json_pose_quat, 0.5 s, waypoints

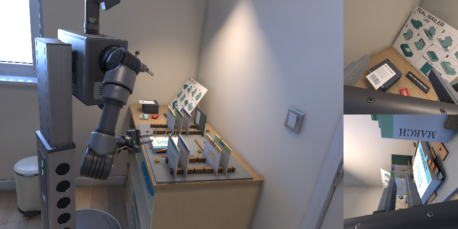R 283 -186 106, 100 0 -3, -3 -30 -95, 18. L 584 343 320, 85 20 -49, 24 -97 2, 110. Base. Camera -417 -1123 652, 62 71 -33, 77 -62 12
{"right": {"position": [0.283, -0.186, 0.106], "rotation": [0.413, -0.576, 0.425, -0.563], "gripper": 0.018}, "left": {"position": [0.584, 0.343, 0.320], "rotation": [0.051, -0.856, -0.107, -0.503], "gripper": 0.110}, "base": [0.000, 0.000, 0.000]}

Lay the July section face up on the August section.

{"right": {"position": [0.298, -0.290, 0.202], "rotation": [0.439, -0.685, 0.133, -0.565]}, "left": {"position": [0.584, 0.342, 0.320]}}
